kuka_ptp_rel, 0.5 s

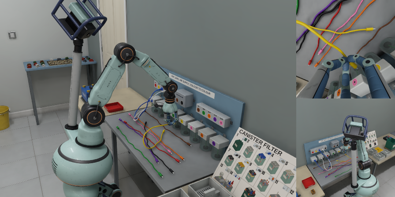R joints 9 15 110 3 43 -22, 431 -73 132, 3 0 -100, 98 19 3, 0, tips 0 -2 146, 10 8 146, -5 4 142. Torso joints 215. Base. Camera -397 -1257 871, 46 81 -37, 87 -49 0

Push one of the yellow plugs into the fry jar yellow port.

PTP_REL {A1 -3.66, A2 6.74, A3 -8.31, A4 -0.65, A5 1.15, A6 -0.36}
GRIP(57.2)
